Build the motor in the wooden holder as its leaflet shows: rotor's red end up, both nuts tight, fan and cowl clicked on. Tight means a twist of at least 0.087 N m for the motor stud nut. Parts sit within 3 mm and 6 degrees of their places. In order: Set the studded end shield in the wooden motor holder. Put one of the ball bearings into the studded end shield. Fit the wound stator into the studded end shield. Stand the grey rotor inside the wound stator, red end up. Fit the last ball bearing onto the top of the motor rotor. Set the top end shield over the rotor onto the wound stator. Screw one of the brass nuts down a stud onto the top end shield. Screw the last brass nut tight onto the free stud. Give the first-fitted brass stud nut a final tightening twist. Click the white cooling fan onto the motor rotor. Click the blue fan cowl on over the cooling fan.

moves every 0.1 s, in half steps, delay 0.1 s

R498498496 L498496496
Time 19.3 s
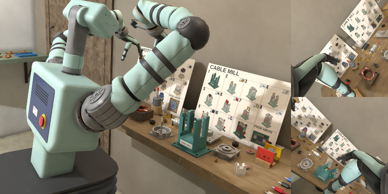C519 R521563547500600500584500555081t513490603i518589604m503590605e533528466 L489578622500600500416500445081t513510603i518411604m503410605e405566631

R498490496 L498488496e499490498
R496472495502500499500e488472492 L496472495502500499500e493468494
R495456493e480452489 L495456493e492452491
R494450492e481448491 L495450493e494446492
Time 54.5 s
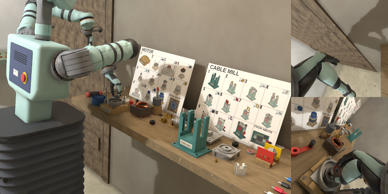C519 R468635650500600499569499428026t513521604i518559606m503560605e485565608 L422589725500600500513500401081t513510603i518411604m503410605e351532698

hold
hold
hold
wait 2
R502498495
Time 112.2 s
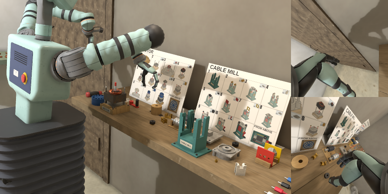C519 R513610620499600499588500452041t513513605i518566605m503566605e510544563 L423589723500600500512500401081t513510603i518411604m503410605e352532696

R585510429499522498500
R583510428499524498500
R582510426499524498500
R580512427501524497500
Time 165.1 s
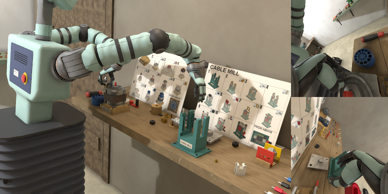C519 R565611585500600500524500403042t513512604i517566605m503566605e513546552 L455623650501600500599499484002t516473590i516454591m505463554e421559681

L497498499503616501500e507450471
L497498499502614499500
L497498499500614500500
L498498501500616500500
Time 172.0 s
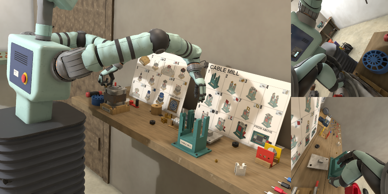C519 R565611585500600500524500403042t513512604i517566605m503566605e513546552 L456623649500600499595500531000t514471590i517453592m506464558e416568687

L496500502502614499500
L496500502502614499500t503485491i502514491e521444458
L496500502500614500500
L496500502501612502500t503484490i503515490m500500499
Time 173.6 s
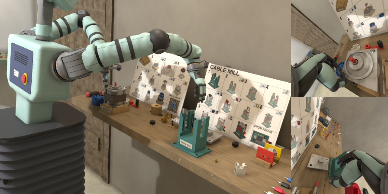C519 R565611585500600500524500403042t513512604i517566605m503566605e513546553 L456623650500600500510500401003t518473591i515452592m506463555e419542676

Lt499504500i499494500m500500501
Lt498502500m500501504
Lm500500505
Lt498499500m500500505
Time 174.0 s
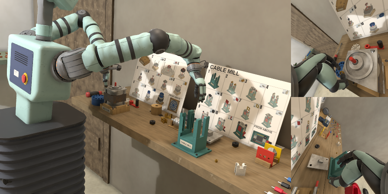C519 R565611585500600500524500403042t513512604i517566605m503566605e513546552 L456623650500600500510500401009t517476591i515446592m506463557e419542676

hold
Lm500500502
hold
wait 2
L497500499500474500500m500500501
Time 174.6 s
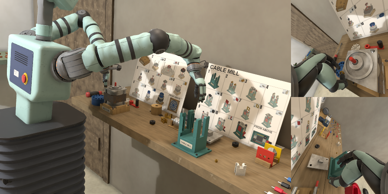C519 R565611585500600500524500403042t513512604i517566605m503566605e513546552 L456623650500600500510500401009t515475591i514445592m506463562e419542676

L497502499500448500500
L497502499500440500500
L497502497500444500500
L497500499500466500500
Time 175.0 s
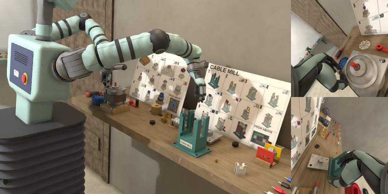C519 R565611585500600500524500403042t513512604i517566605m503566605e513546552 L456624650500600500545500411008t515475591i514445592m506463562e422545675

L496498500500488500500
hold
hold
hold
hold
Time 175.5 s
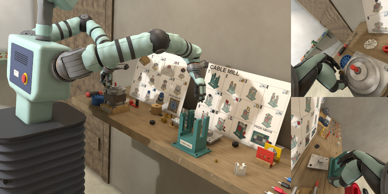C519 R565611585500600500524500403042t513512604i517566605m503566605e513546552 L455624650500600500554500416008t515475591i514445592m506463562e423547675

hold
L497498499
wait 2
Lt500498500i501504500
Lt500496500i501506500
hold
Li501506500
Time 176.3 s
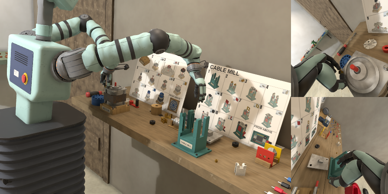C519 R565611585500600500524500403042t513512604i517566605m503566605e513546552 L456624650500600500554500416005t515474591i515448592m506463562e423547675

Lt500498500i501506500
Lt500502499i500501499
Lt500494496i501508494m500500499
Lt502485490i503515488m500500497
L499496498500506500500t503480487i505519485
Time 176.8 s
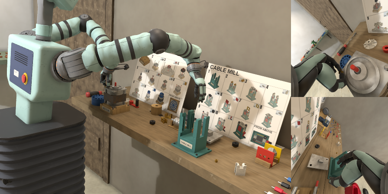C519 R565611585500600500524500403042t513512604i517566605m503566605e513546552 L455624650500600500554500416002t515472590i515453592m506463562e423547675

L498496501500530500500m500500497
L498496501499558498500t503479487i505521484m500500497
L499496503499570498500e485480506
L499496503500572500500m500500497
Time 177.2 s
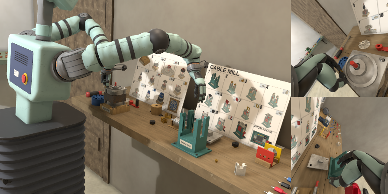C519 R565611585500600501524500403042t513512604i517566605m503566605e513546552 L455624650500600500534500406001t516471590i515453592m506463559e422544675

L501498502500572500500
L501498502500566500500
L500498500500540500500m500500498
L500498500500514500500
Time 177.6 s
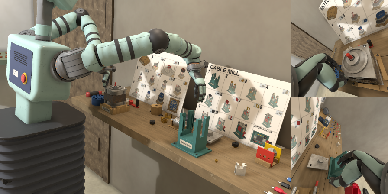C519 R565611585500600500524500403042t513512604i517566605m503566605e513546553 L456624650500600500481500402001t516471590i515453592m506463556e417540678

hold
Lm500499498
hold
hold
Lt500489494i502512493
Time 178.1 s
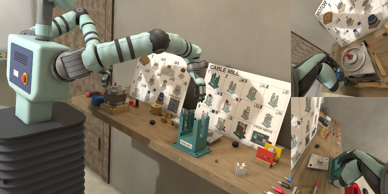C519 R565611585500600500524500403042t513512604i517566605m503566605e513546553 L456624650500600500475500403001t516471590i515453592m506462553e416539678

Lt500499500i500501500m500501501
Lt500501500i500499500
Lt500502500i499498500
Lt500503500i499498500
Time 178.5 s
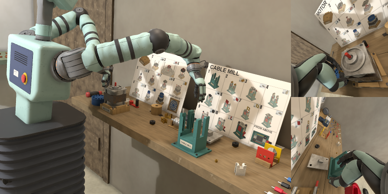C519 R565611585500600500524500403042t513512604i517566605m503566605e513546553 L456624650500600500475500403002t516472591i516452593m506463553e416539678

L496496500t500503500i499497500
Lt499505500i499494499m500500503
Lt499502500m500500505
Li500497499m500501506
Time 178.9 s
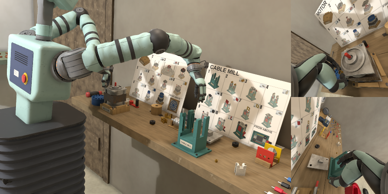C519 R565611585500600500524500403042t513512604i517566605m503566605e513546552 L456624650500600500475500403007t516475591i515449593m506463554e416539678

Lt499499500m499500505
Lm499500504
hold
hold
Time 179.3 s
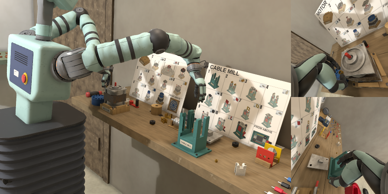C519 R565611585500600500524500403042t513512604i517566605m503566605e513546552 L456624650500600500475500403009t515476591i515446592m505464561e416539678

L497498499500482500500
L497498499500468500500e515516494
L497498499500476500500
hold
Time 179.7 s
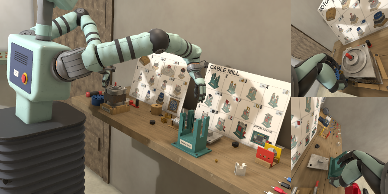C519 R565611585500600500524500403042t513512604i517566605m503566605e513546552 L456624650500600500487500401009t515476591i515445592m505464562e418540677

hold
hold
L494496502
hold
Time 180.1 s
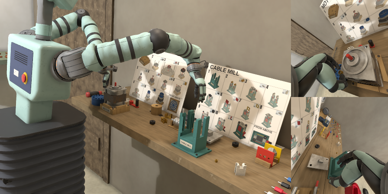C519 R565611585500600500524500403042t513512604i517566605m503566605e513546552 L456624650500600500491500400009t515476591i515445592m505464562e418541677

hold
hold
Lt500495500i500505500
hold
Lt500496500i500505500
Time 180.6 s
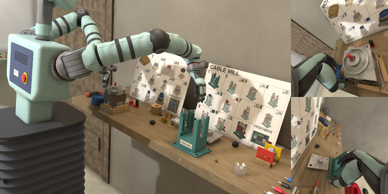C519 R565611585500600500524500403042t513512604i517566605m503566605e513546552 L456624650500600500491500400006t515474591i515447592m505464562e418541677

Lt500503500i501505500
Li501505500
L496498502i501505500
Lt500500499i500501499
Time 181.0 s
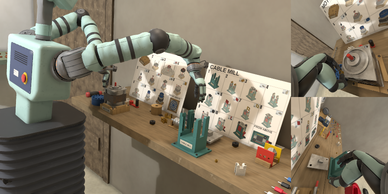C519 R565611585500600500524500403042t513512604i517566605m503566605e513546552 L456624650500600500491500400004t514475591i516453592m505464562e418541677

Lt501491496i501508495m500500499
Lt502483491i503514489m500500497
Lt503479488i505518485
L497498499500516500500m500500497
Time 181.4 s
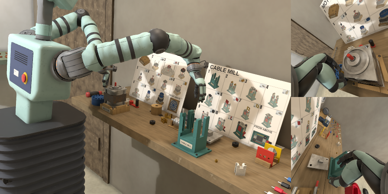C519 R565611585500600500524500403042t513512604i517566605m503566605e513546552 L455624650500600500491500400001t515472590i516454591m505463560e418541677

L497498499500546500500t503479488i505520485m500500497
L498498501500566500500i505520484
L498498501500570500500m500500497
L500498500500572500500t501480487
